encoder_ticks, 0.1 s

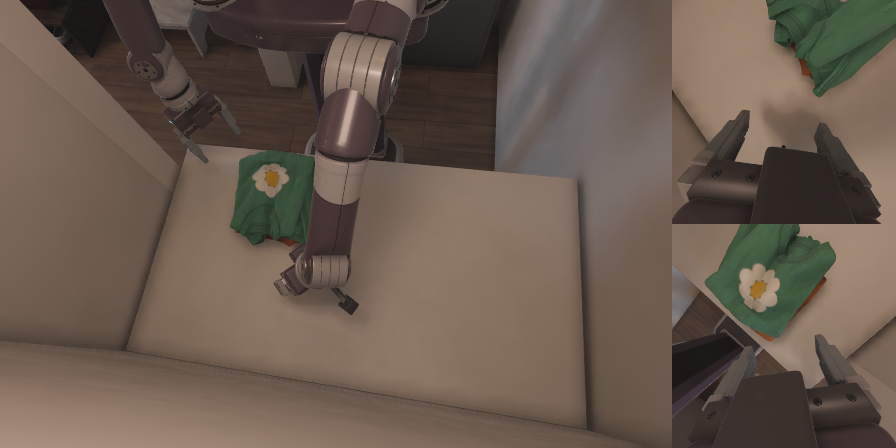R joints 19 -19 91 95 63 18 -133, 293 -207 156, 17 24 -96, 80 -59 -1, 84. L joints -10 75 5 58 29 50 -147, 547 17 111, -13 -35 -93, -70 70 -16, 94. Torso joints 835. Base. Camera 715 188 916, -32 -14 -94, -14 99 -9
2261,1827,3080,3132,2764,2251,532,84,1937,2898,2105,2709,2376,2621,375,94,835,0,0,2048

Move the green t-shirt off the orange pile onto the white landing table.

2281,1828,3086,3140,2796,2257,444,84,1931,2893,2112,2717,2365,2608,350,94,835,0,0,2048
